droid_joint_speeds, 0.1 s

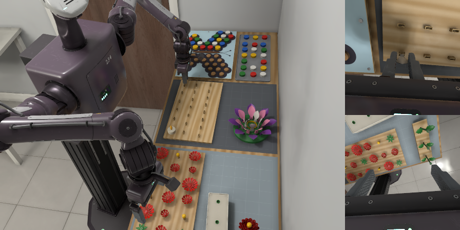R joints -23 135 28 111 -71 37 138, 441 -307 378, 0 0 -100, 0 -100 0, 110. L joints 77 115 -120 113 -49 -10 94, 179 508 58, 0 0 -100, 19 -98 0, 21. Torso joints 795. Base. Camera 756 -654 1191, -35 59 -73, 91 40 -11

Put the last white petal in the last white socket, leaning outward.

[0.01, 0.00, 0.00, 0.00, 0.00, 0.00, 0.00, 0.00, -0.03, 0.16, 0.25, 0.14, -0.23, 0.02, 0.01, 0.83, 0.000, 0.000, 0.000, 0.00]
